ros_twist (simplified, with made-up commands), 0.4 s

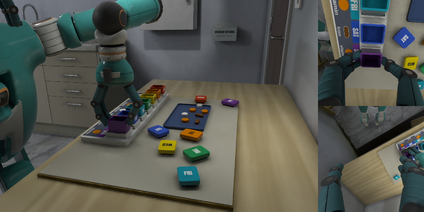R 370 -36 307, 0 0 -100, 0 100 0, 126, tips 0 -75 146, 12 74 147, -12 74 147. L 431 213 66, 0 0 -100, 89 45 0, 41, tips 0 29 145, 12 -29 146, -12 -29 147. Base. Camera 923 -162 310, -65 69 -33, 73 68 -3

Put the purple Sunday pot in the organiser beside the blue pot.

right_twist: {linear: {x: 0.000, y: 0.000, z: 0.000}, angular: {x: 0.00, y: 0.00, z: 0.00}}
right_gripper: {position: 0.126}
right_thumb: {thumb_x: 0.000, thumb_y: 0.000, thumb_z: 0.000}
right_index: {index_x: 0.000, index_y: 0.000, index_z: 0.000}
right_middle: {middle_x: 0.000, middle_y: 0.000, middle_z: 0.000}
left_twist: {linear: {x: 0.000, y: 0.000, z: -0.009}, angular: {x: 0.00, y: 0.00, z: 0.00}}
left_gripper: {position: 0.027}
left_thumb: {thumb_x: 0.000, thumb_y: 0.003, thumb_z: 0.002}
left_index: {index_x: 0.000, index_y: -0.003, index_z: 0.002}
left_middle: {middle_x: 0.000, middle_y: -0.003, middle_z: 0.000}
cmd_vel: {linear: {x: 0.000, y: 0.000}, angular: {z: 0.000}}
